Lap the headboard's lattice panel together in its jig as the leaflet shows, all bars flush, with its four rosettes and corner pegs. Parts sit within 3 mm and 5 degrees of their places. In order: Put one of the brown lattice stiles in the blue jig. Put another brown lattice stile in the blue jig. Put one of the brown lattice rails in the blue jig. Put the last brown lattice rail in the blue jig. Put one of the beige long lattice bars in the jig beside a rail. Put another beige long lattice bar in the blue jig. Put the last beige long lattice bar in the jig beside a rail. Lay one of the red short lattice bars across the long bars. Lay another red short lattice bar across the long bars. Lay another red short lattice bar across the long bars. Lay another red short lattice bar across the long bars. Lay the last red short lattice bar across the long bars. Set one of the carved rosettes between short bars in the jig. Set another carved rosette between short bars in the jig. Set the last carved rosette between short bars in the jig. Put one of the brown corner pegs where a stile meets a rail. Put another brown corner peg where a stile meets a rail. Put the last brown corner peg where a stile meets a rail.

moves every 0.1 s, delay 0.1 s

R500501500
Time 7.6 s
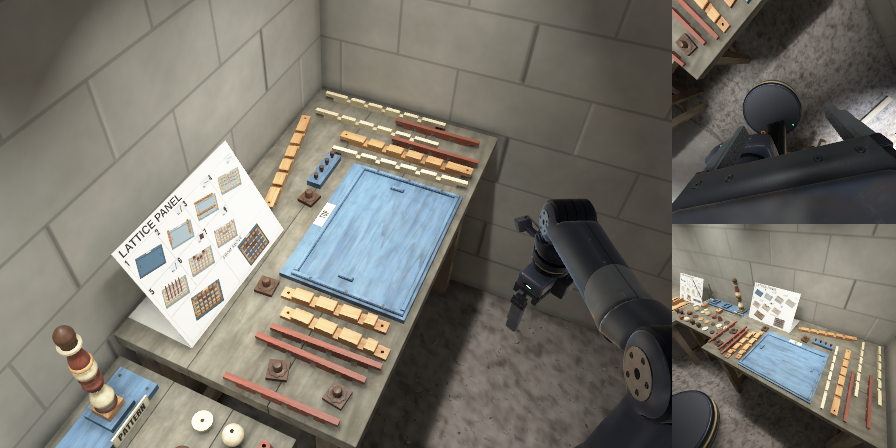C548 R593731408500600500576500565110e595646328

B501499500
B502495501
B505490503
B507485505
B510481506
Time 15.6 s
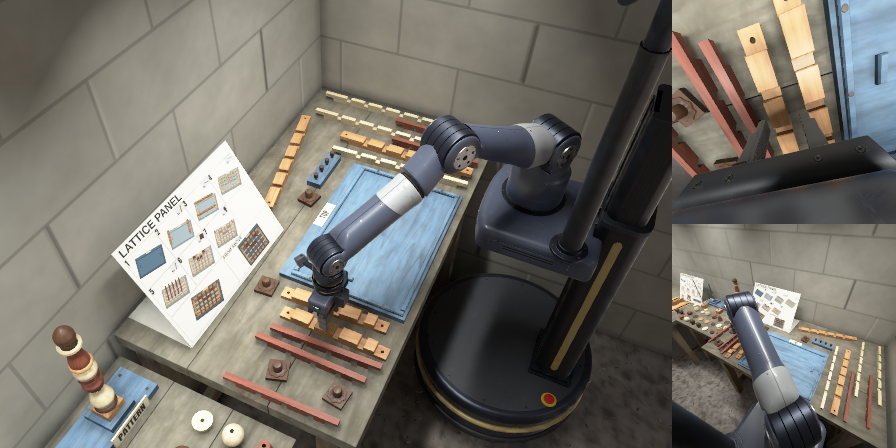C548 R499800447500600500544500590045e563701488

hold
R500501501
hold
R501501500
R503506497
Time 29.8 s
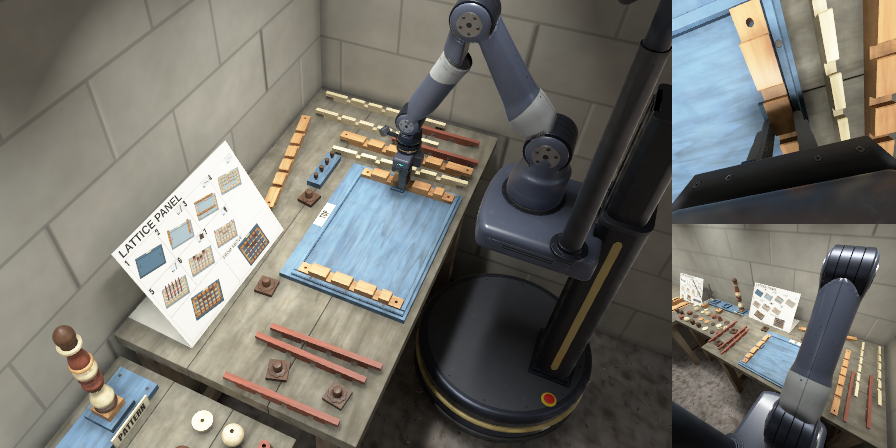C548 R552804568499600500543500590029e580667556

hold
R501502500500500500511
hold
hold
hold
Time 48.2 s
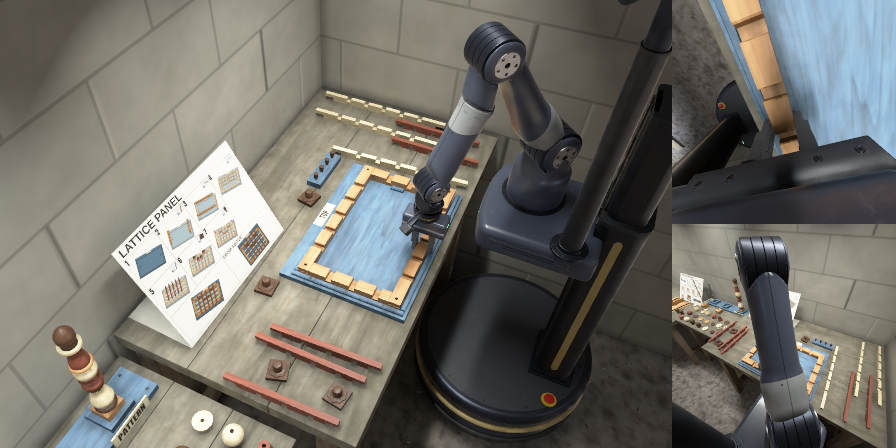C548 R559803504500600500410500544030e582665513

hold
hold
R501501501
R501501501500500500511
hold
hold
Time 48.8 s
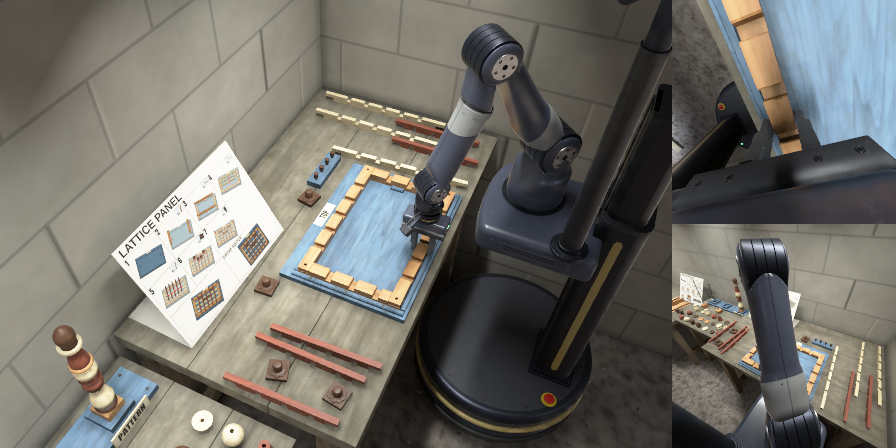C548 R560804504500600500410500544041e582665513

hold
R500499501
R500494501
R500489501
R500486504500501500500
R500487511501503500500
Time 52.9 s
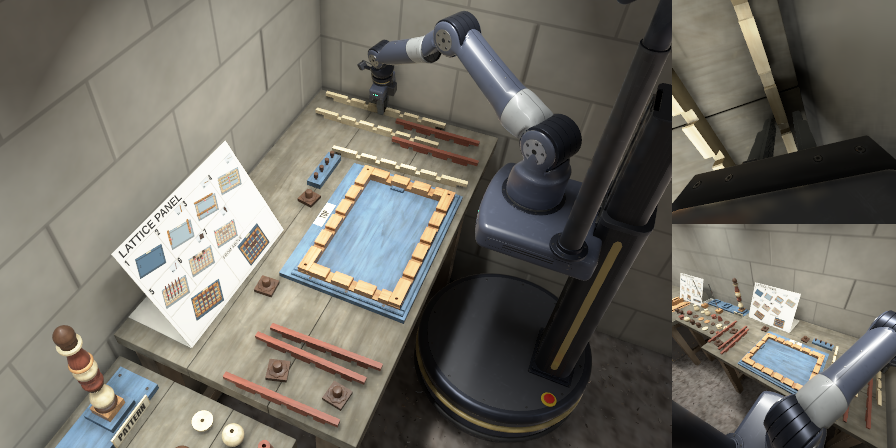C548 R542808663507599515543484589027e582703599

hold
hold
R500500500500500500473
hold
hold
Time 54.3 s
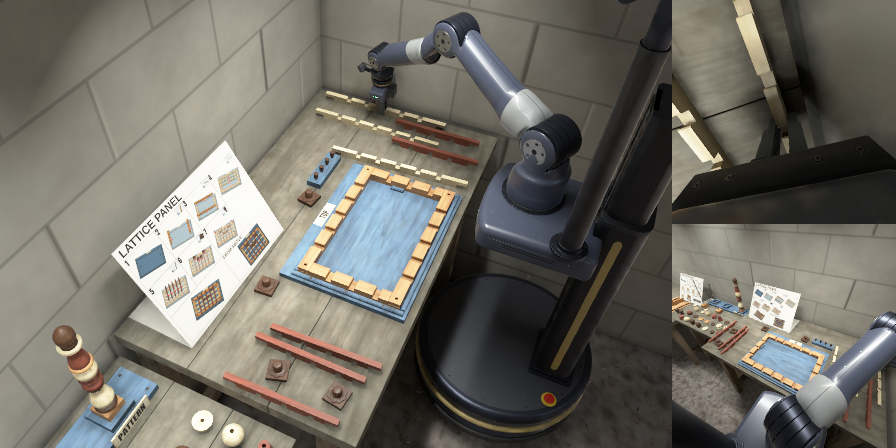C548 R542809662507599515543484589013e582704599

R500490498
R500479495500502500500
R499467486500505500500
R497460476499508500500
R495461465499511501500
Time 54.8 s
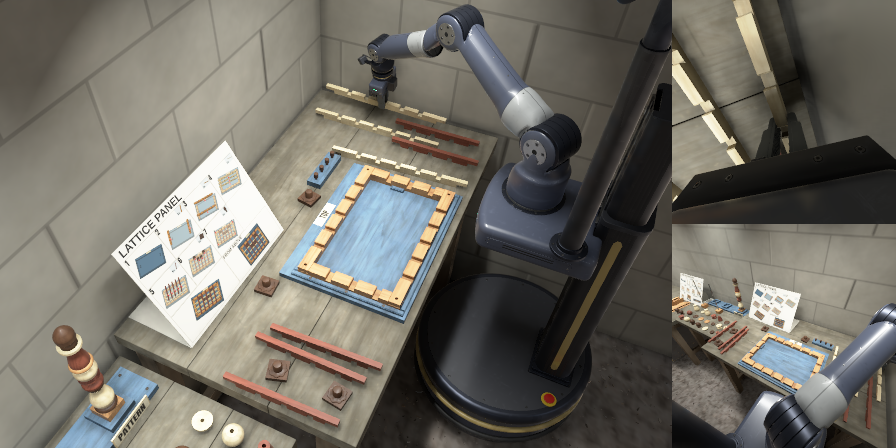C548 R542798658507599514547484587013e583697596

R495470457499514501500
R494483454498515501500
R494495453498515501500
R494501454498515501500
R493500453498516501500
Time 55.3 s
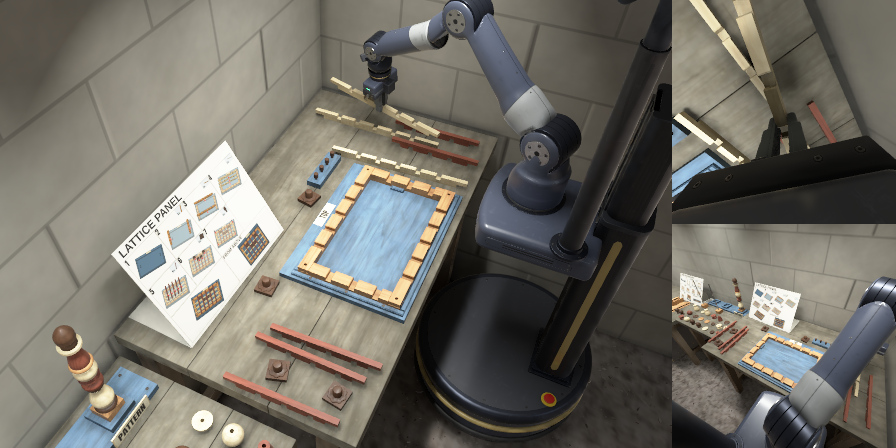C548 R539787635508599510569487571013e583681583

R493500453498516502500
R494501454499515502500
R494501454499515501500
R494500454499515501500
R494500454499515502500
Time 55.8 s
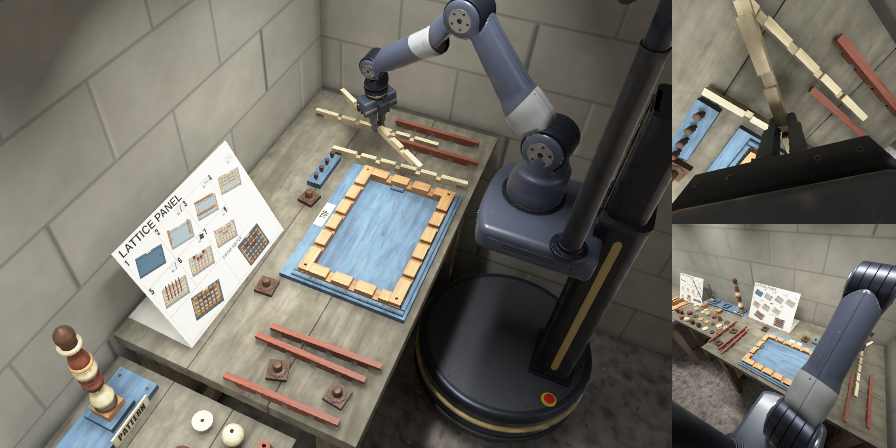C548 R535788609508600505587490548013e581674571

R493500454499515502500
R493501454499515502500
R493501454499515502500
R494500454499515502500
R494500454499516502500
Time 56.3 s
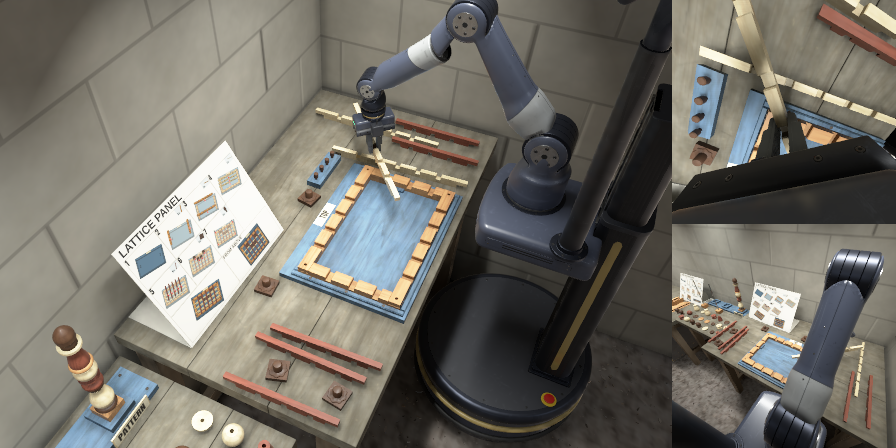C548 R530788581505600502598495518013e580668557

R494500455499516502500
R493500455499515502500
R493500454499515502500
R494501455500515502500
R494500455500515502500
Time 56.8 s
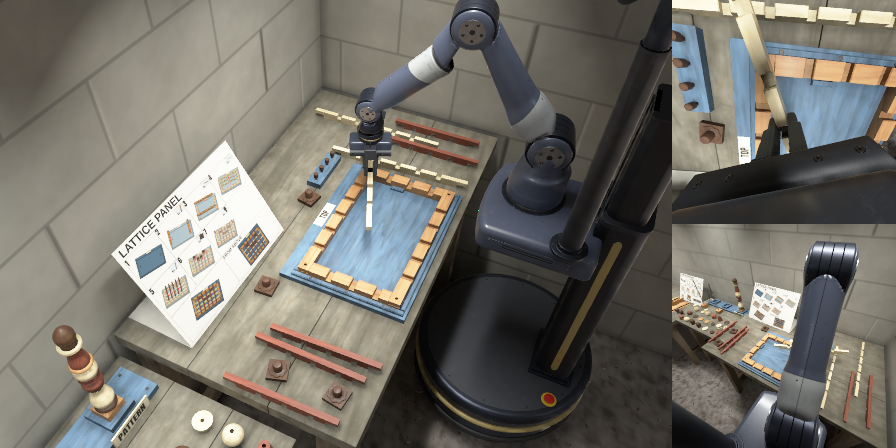C548 R527788558503600500600497491013e579666547

R494500456500515502500
R493501455500516502500
R493503458500515501500
R495510465500512501500
R497518473500509501500
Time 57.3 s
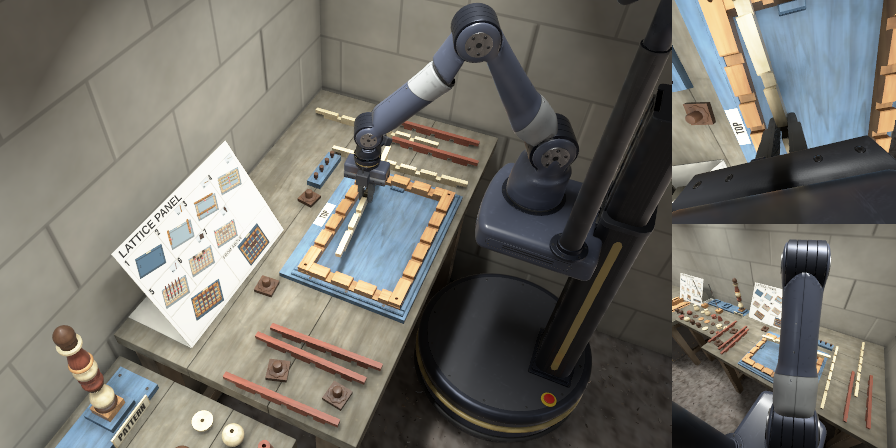C548 R523788534500600500593500463013e577665534

R499520484500505501500
R500517494499502501500
R501510499
hold
hold
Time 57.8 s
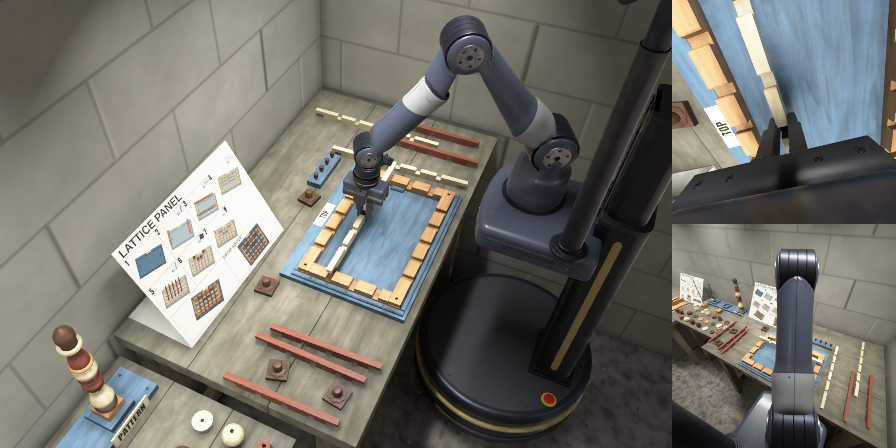C548 R522796528499600500590501457013e572670530

hold
hold
hold
R501501502
hold
hold
R501500500
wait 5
R500508501
R500514501
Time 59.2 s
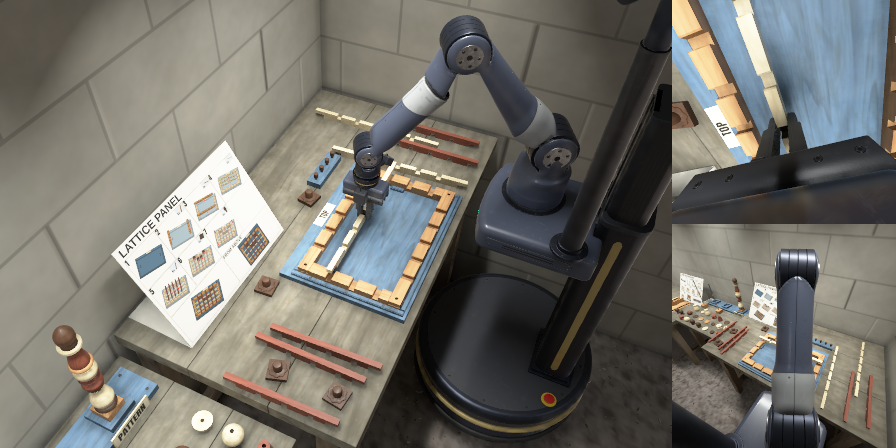C548 R522796528499600500590501457013e572670530

R501513501
R501509501
R501507500
R501505500
R501505500
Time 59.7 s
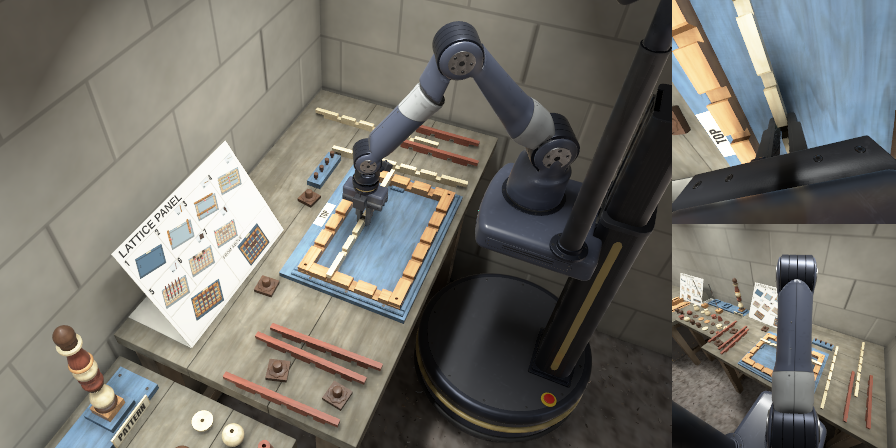C548 R522802528499600500590501457013e568674530

R501506501
R501508501
R501507501
R501504500
hold
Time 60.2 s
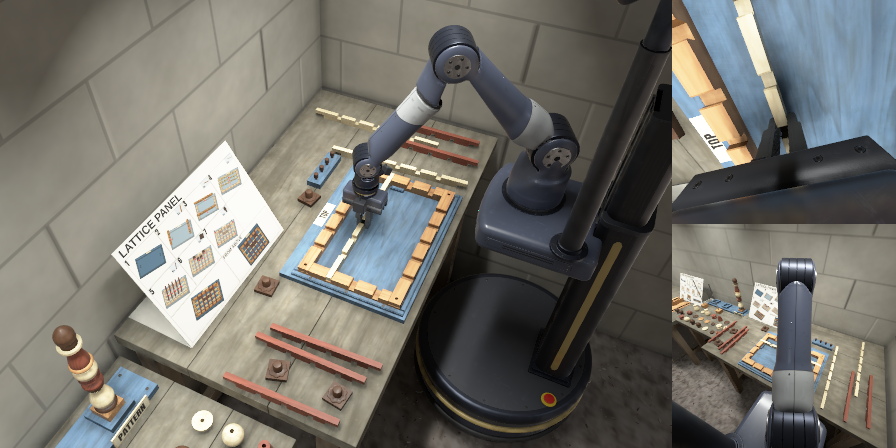C548 R522806528499600500590501457013e566676530

hold
hold
R501501500500500500511
hold
hold
hold
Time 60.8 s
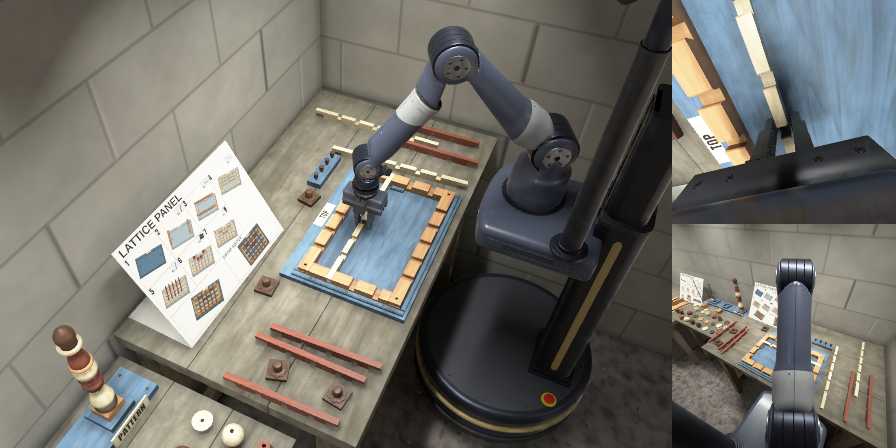C548 R522806528499600500590501457024e566676530

R501499501
R501493501
R501486501
R501481501
R501480503500499500500
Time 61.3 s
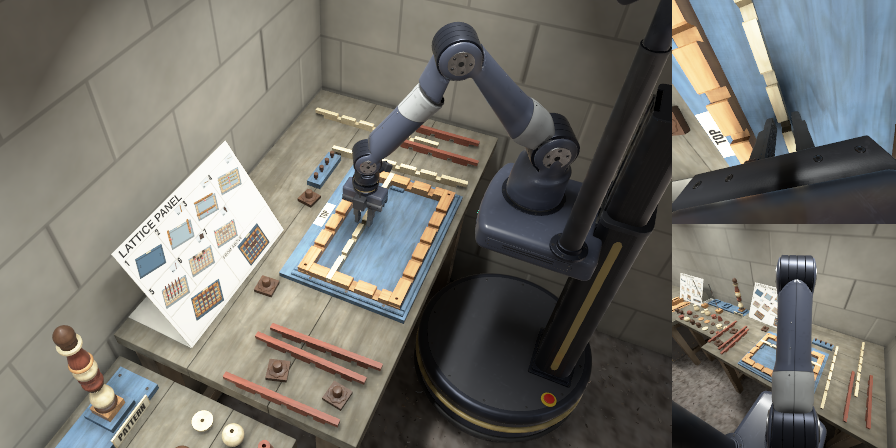C548 R522801528499600500590501457024e568674530

R503487514500494500500
R505495529500488500508
R506500547500481500500
R507501561500476500500
R508501565500474500500
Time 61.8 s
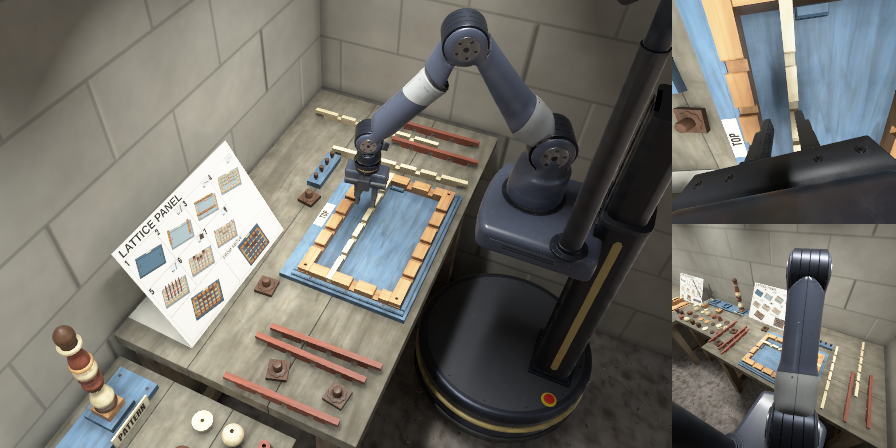C548 R524796548499600500598501483032e573670541

R508501566500472500500
R508501566500472500500
R509501566501473500500
R509500566501473499500
R508500567501472499500
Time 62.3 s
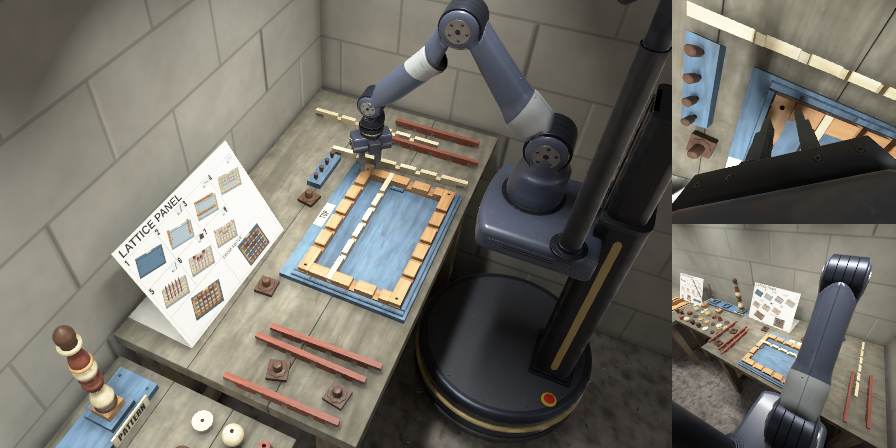C548 R528796585499600499594501534032e576673561

R508501565501472500500
R508501565501473500500
R508501566501473500500
R508502564501473500500
R508505561501474500500
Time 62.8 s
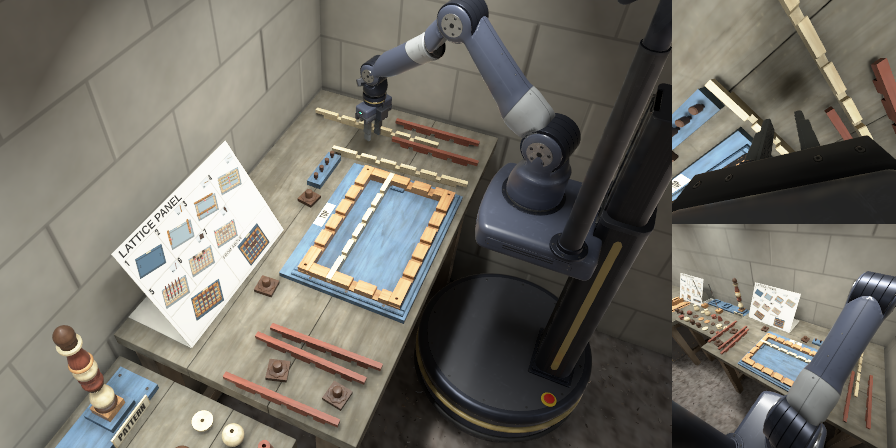C548 R532797617499600500569501572032e579680577

R507509556501476500500
R504512536500485500500
R502512517500493500500
R501507504501497500500
hold
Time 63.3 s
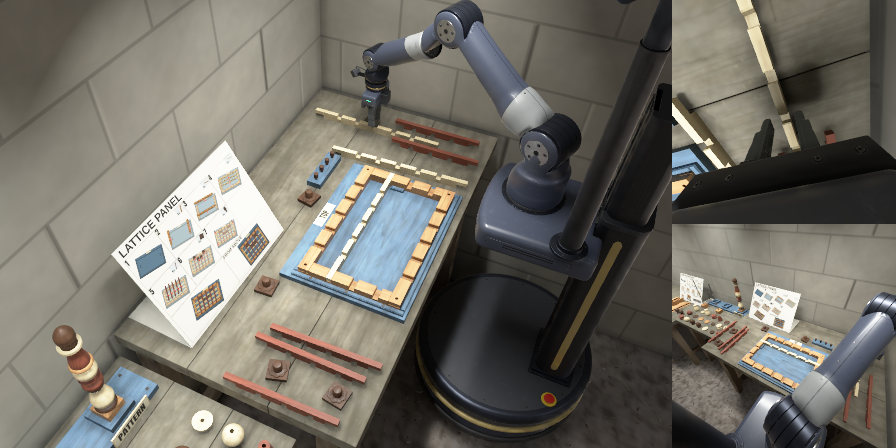C548 R534801638500600500544500590032e580691590

hold
R500500500
R500501500
R501507499
R501513498
R501516498
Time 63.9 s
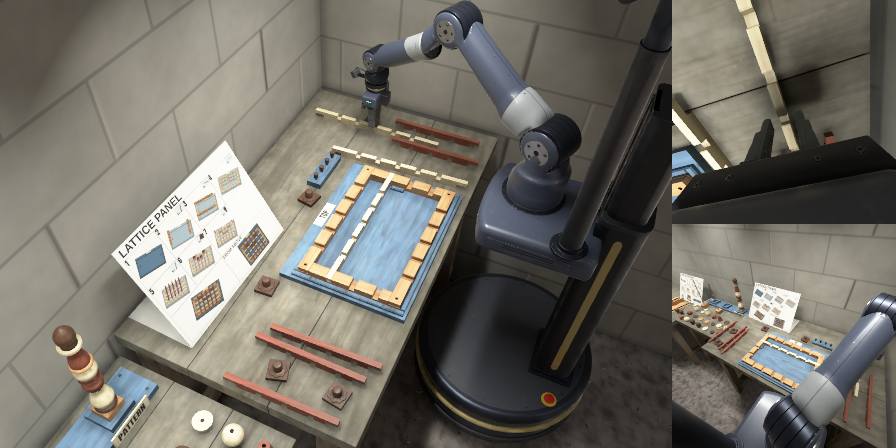C548 R534803638500600500544500590032e580692590

R501515499
R501510500
R501506500
R501504500
hold
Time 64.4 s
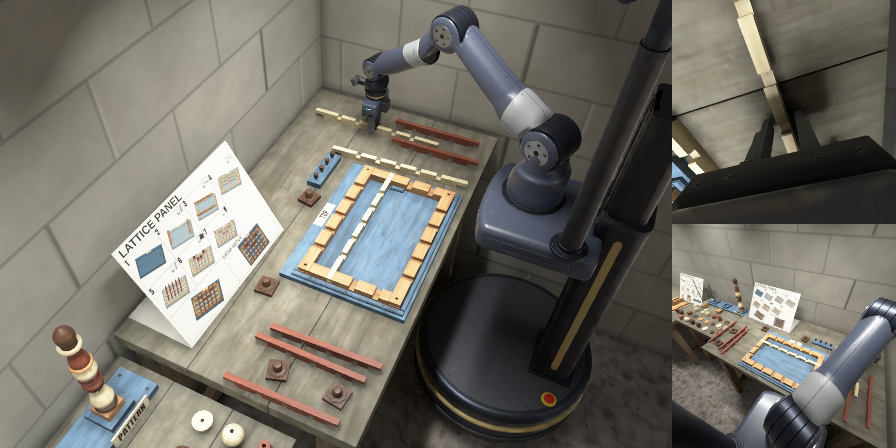C548 R534809638500600500544500590032e578696592

hold
R500500499500500500468
hold
hold
hold
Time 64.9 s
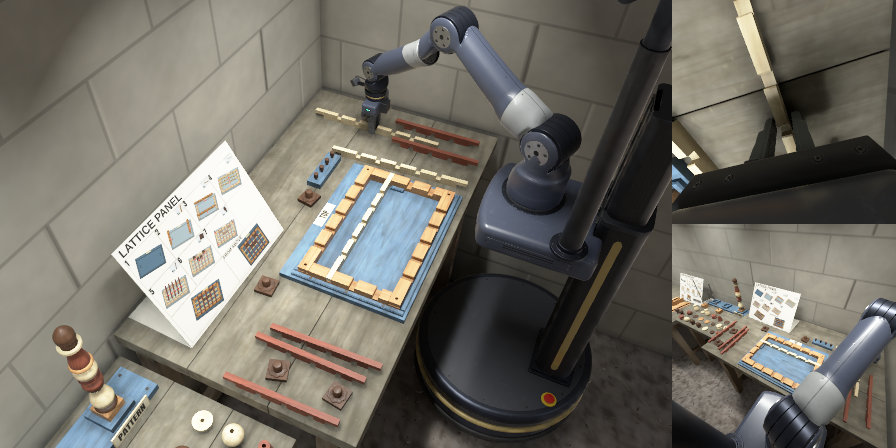C548 R534809638500600500544500590020e578696592

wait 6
R501501499
hold
hold
R501492499
R501481497500499500500
R500469486500495500500
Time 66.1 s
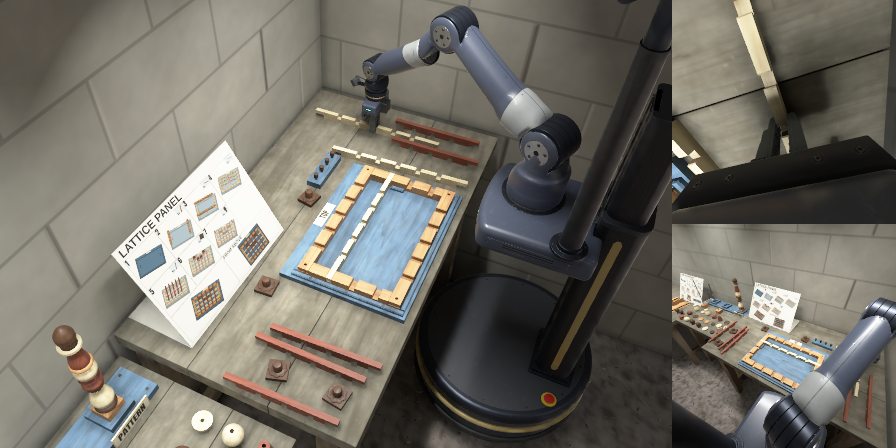C548 R534808638500600500544500590013e578695591

R500464472500489500500
R501471455500483500500
R501484443500479500500
R501493437500476500500
R501498437499476499500
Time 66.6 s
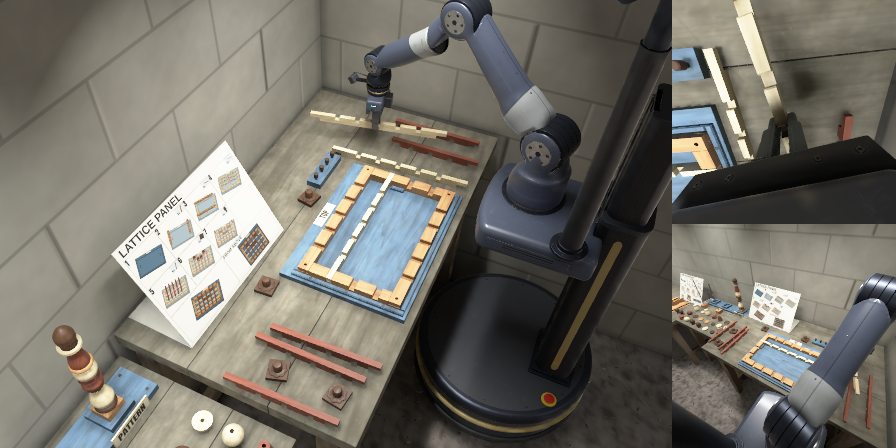C548 R534793616499600501516499599013e581675574

R501501437499476499500
R501501438499476500500
R502501437499476500500
R502501436500476500500
R501500438500477500500
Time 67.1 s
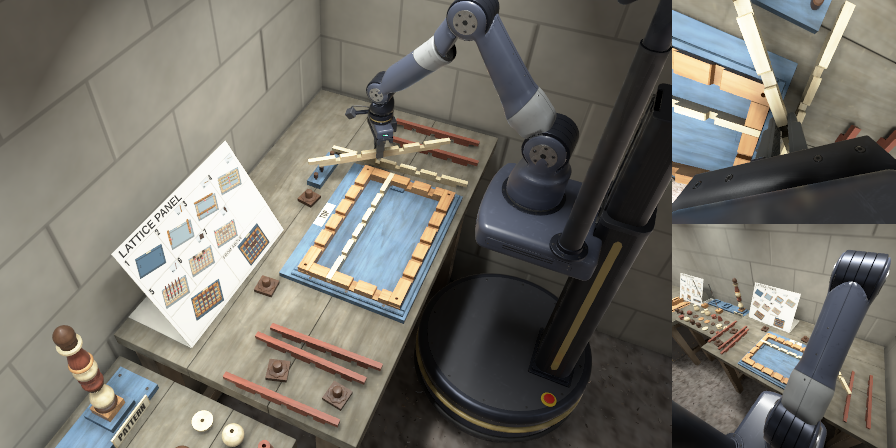C548 R535793581500600501470499595013e580667557

R501500437499476500500
R501501438499476500500
R501501437499476500500
R501501438499476500500
R500501439499476500500
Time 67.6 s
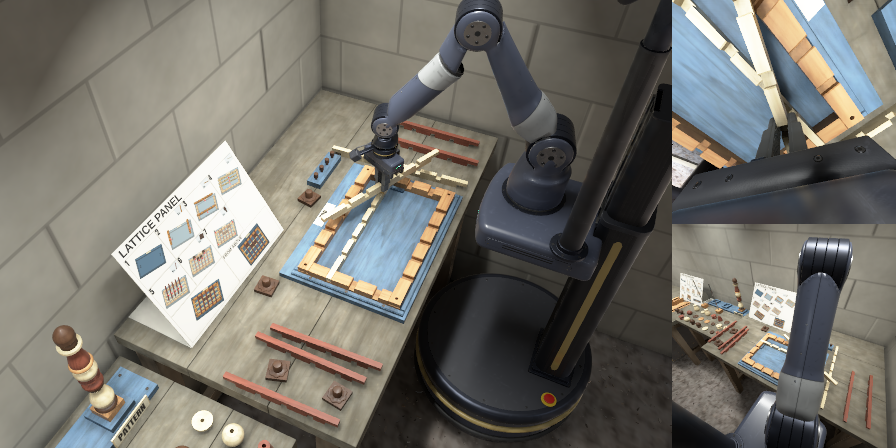C548 R535793549500600501434499575013e580664541

R500505440500477500500
R501509448500480500500
R500511467499487500500
R500512484499494500500
R500508495
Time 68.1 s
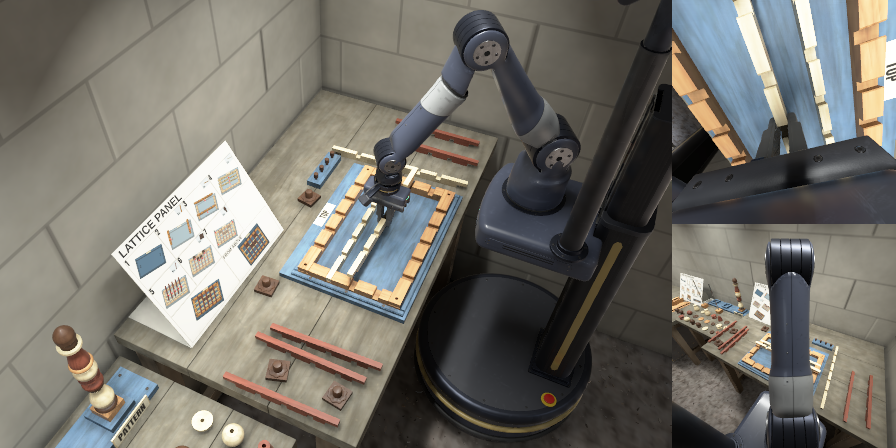C548 R535796521500600501411500545013e578665526

hold
hold
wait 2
R501501502
hold
hold
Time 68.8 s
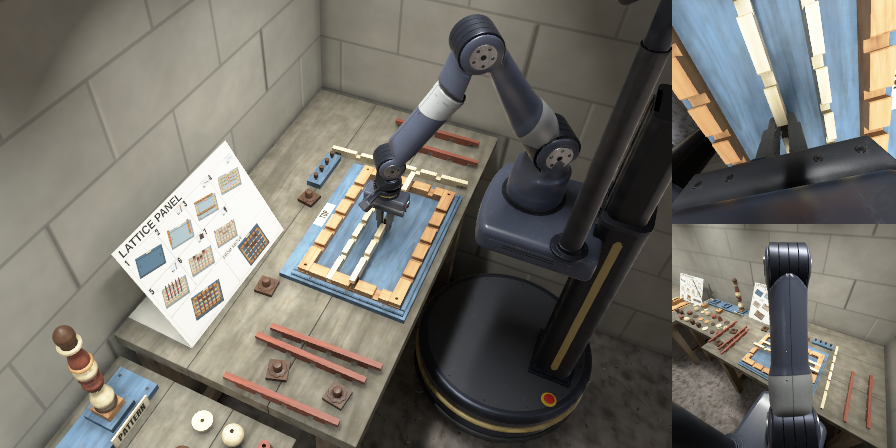C548 R535798519500600500410500544013e576667525

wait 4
R500505500
R501509500
R501509500
R501508500
R501507501
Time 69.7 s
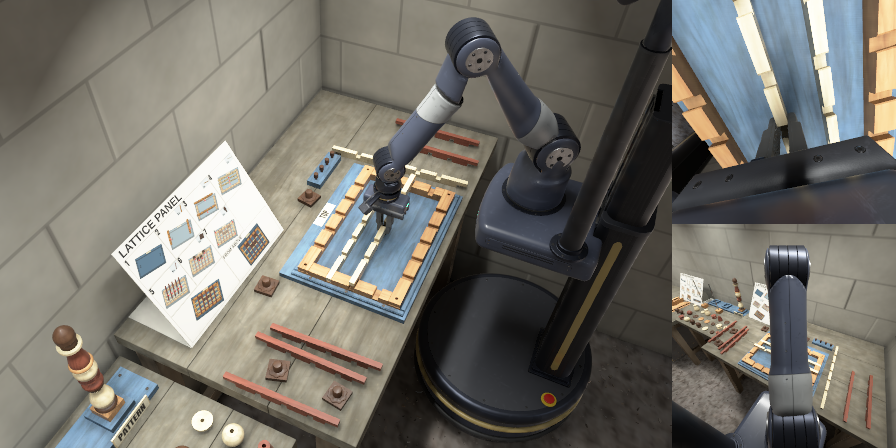C548 R535801519500600500410500544013e574669524

R501505501
R501505501
R501506500
R500507500
R500507500
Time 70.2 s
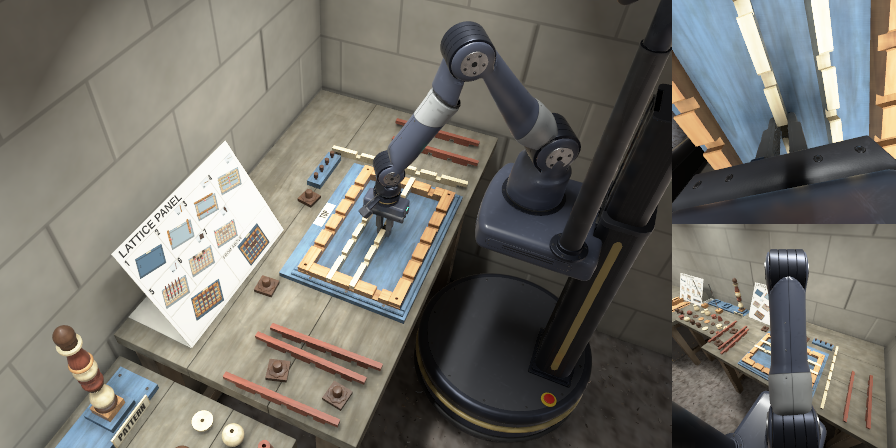C548 R535804519500600500410500544013e572671524

R501504501
hold
hold
R501502501500500500511
hold
hold
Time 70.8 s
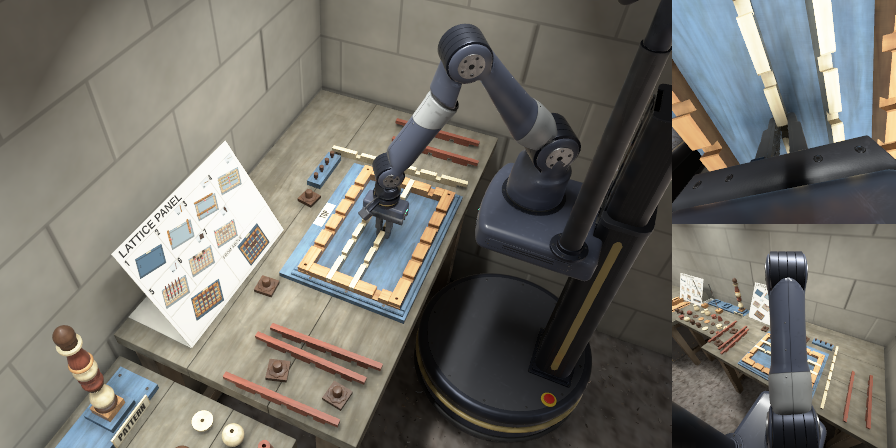C548 R535806519500600500410500544022e571672524

hold
R501497500
R501490500
R501483501
R501479501
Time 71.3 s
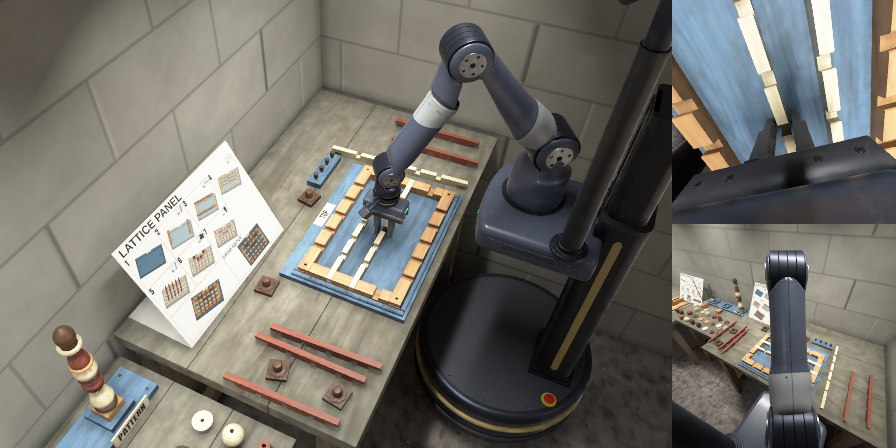C548 R535803519500600500410500544024e574669525

R503483507500504500500
R505492519500512500500
R507499535500521500508
R510501549500529501500
R512501557500535501500
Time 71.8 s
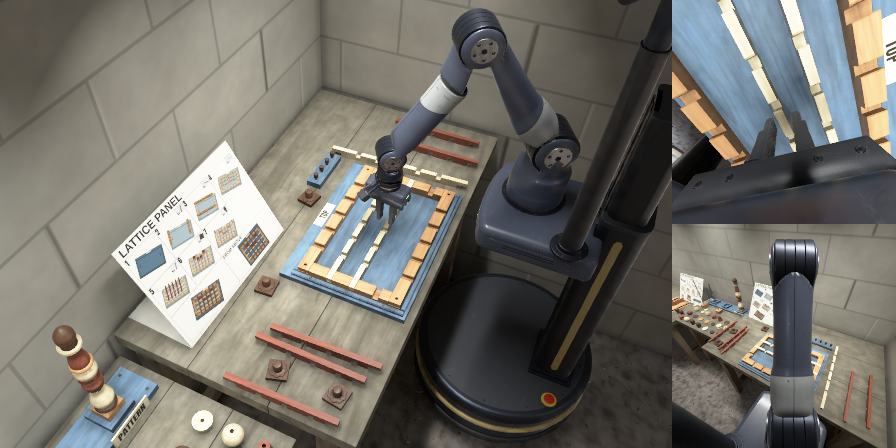C548 R537797527500600500419500559029e578665530

R512501558500536500500
R512501559500536500500
R512501559500536500500
R512500559500536500500
R512500560501537500500
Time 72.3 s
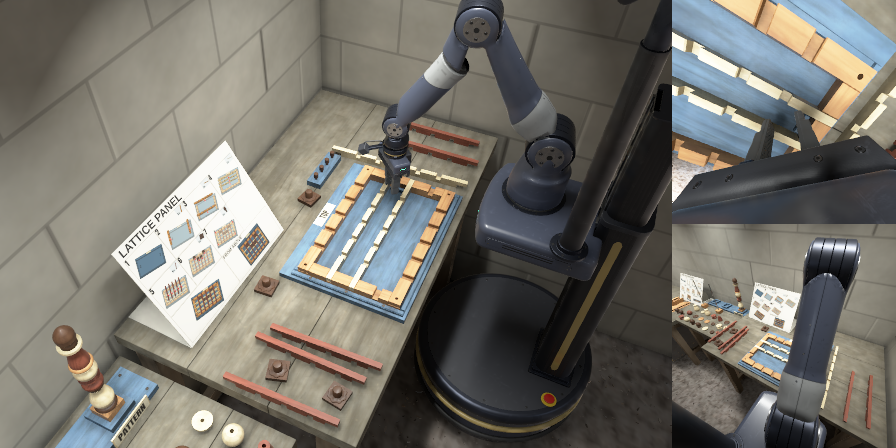C548 R543797563499600499480500598032e582665552

R512503558501536500500
R511508554501533500500
R509511542501526500500
R505513523500514500500
R502510509500505500500
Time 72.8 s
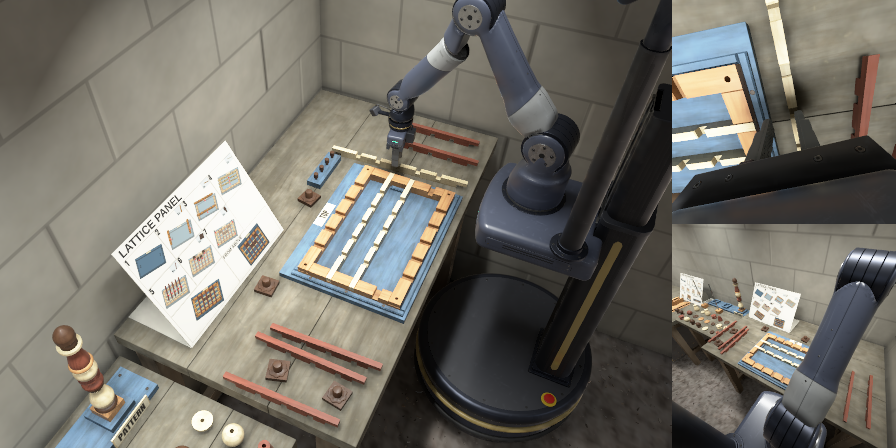C548 R549799589499600500535500594032e584668565

hold
R501502500501500500500
hold
hold
R500507500
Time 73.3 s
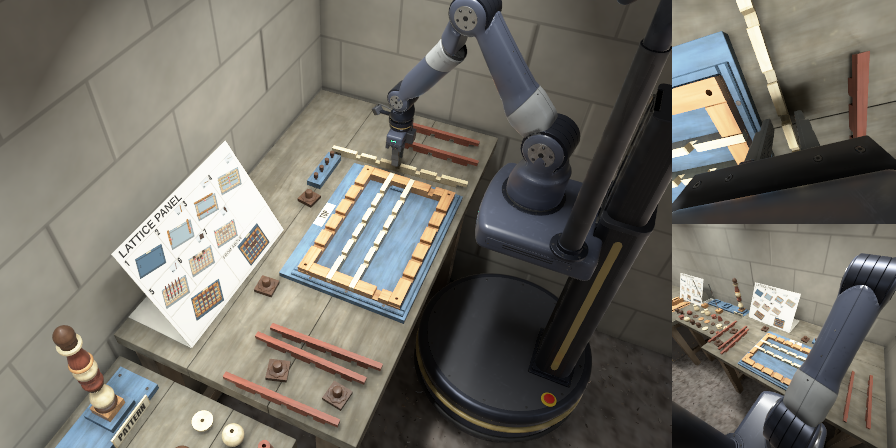C548 R549802591499600500540500592032e583670568

R501514500
R501516500
R501514500
R500511500
R500507500
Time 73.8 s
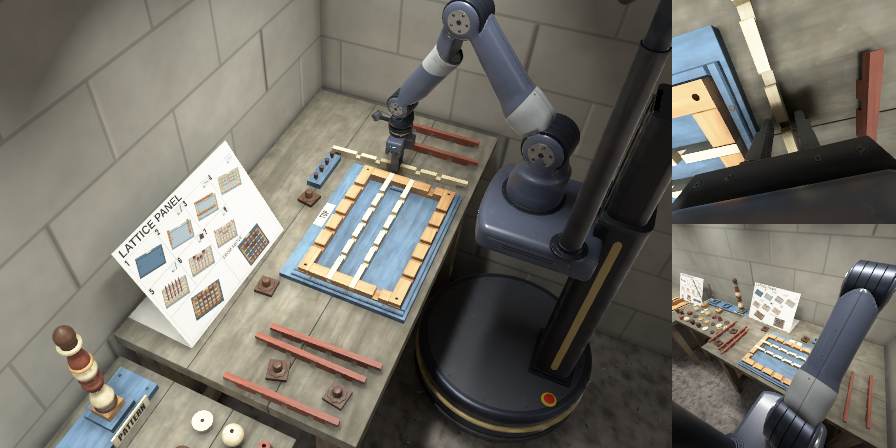C548 R549808591499600500540500592032e580674570

R501504500
hold
hold
R500501500500500500468
hold
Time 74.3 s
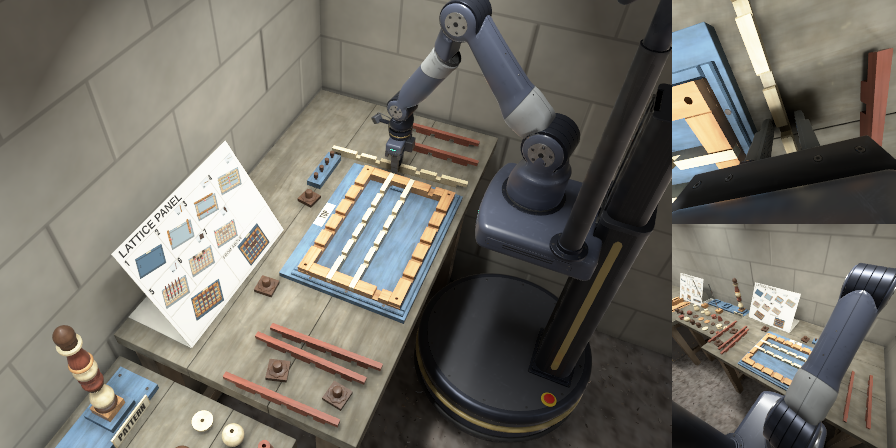C548 R549809591499600500540500592032e579675571

hold
R501500499
hold
hold
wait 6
R501491499
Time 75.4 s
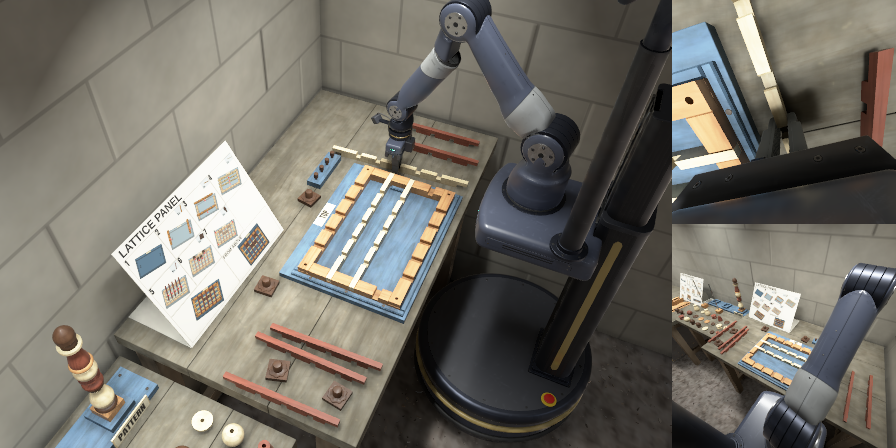C548 R549809591500600500540500592013e579675571

R501480499
R501468496500498500500
R501462490500495500500
R501464473500486500500
R501474457500476499500
